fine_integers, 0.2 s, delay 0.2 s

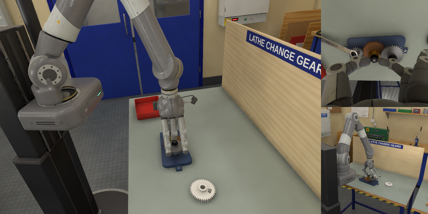R 460 47 81, 0 1 -100, 21 -98 -1, 19, tips 0 -22 158, 30 123 159, 0 20 160, -30 122 159. Base. Camera 544 -642 619, -15 85 -51, 99 12 -9
46009,4684,8061,-31184,-3347,-19,1939,0,-2241,15812,3034,12291,15866,0,2029,16041,-3034,12238,15911,0,0,0

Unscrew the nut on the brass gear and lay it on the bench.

45816,4685,8090,-29328,11252,15,1936,0,-2261,15822,3034,12504,15660,0,1997,16034,-3034,12532,15625,1,0,0
